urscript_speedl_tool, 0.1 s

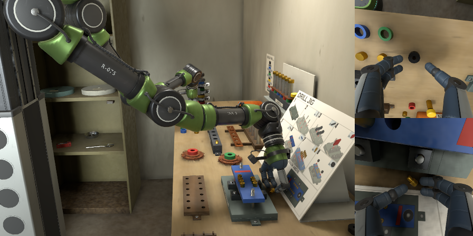R 281 523 915, 1 100 0, -23 0 97, 22, tips 0 -20 129, 12 19 131, -12 19 131. L 61 473 1645, 1 100 0, 0 0 100, 45, tips 0 32 145, 12 -31 147, -12 -31 147. Base. Camera 531, -1 29 96, 100 4 0

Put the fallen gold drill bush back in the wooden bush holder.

speedl(in_tool([0.000, 0.000, 0.004, 0.00, 0.00, 0.00]), a=5) # right
rq_move(211) # right
set_thumb([0.000, 0.000, 0.000]) # right
set_index([0.000, 0.000, 0.000]) # right
set_middle([0.000, 0.000, 0.000]) # right
speedl(in_tool([0.000, 0.000, 0.000, 0.00, 0.00, 0.00]), a=5) # left
rq_move(162) # left
set_thumb([0.000, 0.000, 0.000]) # left
set_index([0.000, 0.000, 0.000]) # left
set_middle([0.000, 0.000, 0.000]) # left
set_base([0.000, 0.000, 0.00])
